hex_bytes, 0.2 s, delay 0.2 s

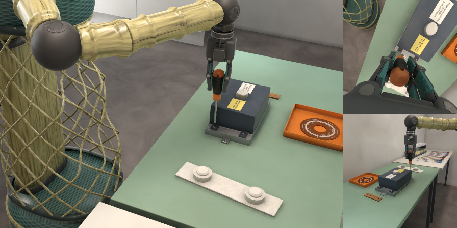R 161 689 1249, 1 100 0, 98 -1 -22, 31. Camera 1701, 2 54 84, 100 -3 0

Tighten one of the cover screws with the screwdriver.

7FD7FD803805807328CFB
